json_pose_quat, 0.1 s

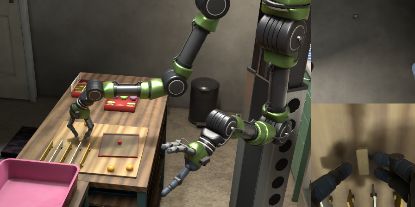R 611 -367 45, 0 0 -100, -88 48 0, 27, tips 0 -23 145, 12 21 146, -12 22 147. L 531 384 334, 94 34 0, 0 0 -100, 126, tips 0 75 145, 12 -74 147, -12 -74 147. Base. Camera 946 1251 1023, -35 -82 -45, -92 38 3
{"right": {"position": [0.611, -0.367, 0.045], "rotation": [0.002, 0.512, -0.859, -0.001], "gripper": 0.027, "thumb": [0.000, -0.023, 0.145], "index": [0.012, 0.021, 0.146], "middle": [-0.012, 0.022, 0.147]}, "left": {"position": [0.531, 0.384, 0.334], "rotation": [0.580, -0.579, 0.404, -0.407], "gripper": 0.126, "thumb": [0.000, 0.075, 0.145], "index": [0.012, -0.074, 0.147], "middle": [-0.012, -0.074, 0.147]}, "base": [0.000, 0.000, 0.000]}

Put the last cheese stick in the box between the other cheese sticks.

{"right": {"position": [0.611, -0.366, 0.038], "gripper": 0.028, "index": [0.012, 0.022, 0.147], "middle": [-0.012, 0.022, 0.146]}}
